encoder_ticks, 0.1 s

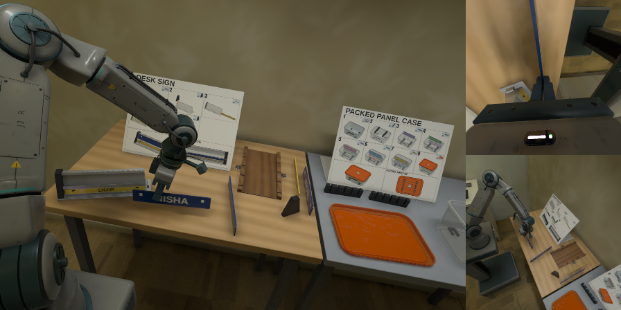R joints -28 44 -63 121 52 67 19, 424 -89 914, -14 26 -96, -99 -9 12, 3. Torso joints 521. Camera -141 -299 1496, 82 2 -57, 12 -98 14
1725,2544,1332,3426,2636,2812,2269,3,521

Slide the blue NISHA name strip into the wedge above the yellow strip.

1759,2606,1343,3288,2566,2911,2293,0,521
